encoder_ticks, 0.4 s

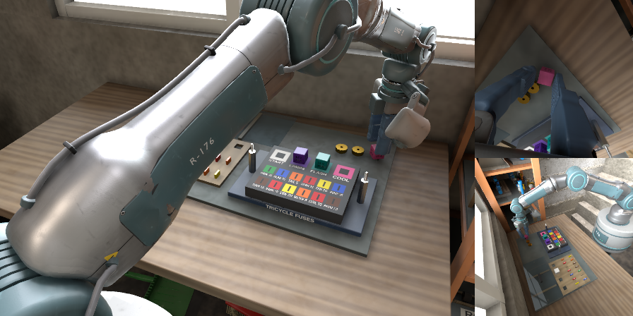R joints 18 62 53 1 65 -139, 735 -223 50, 0 1 -100, -86 -51 -1, 32. Torso joints 144. Base. Camera -29 -254 559, 71 37 -60, 44 -90 -4
2250,2758,2645,2054,2784,469,32,144,0,0,2048

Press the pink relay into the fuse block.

2248,2774,2636,2054,2779,476,0,144,0,0,2048
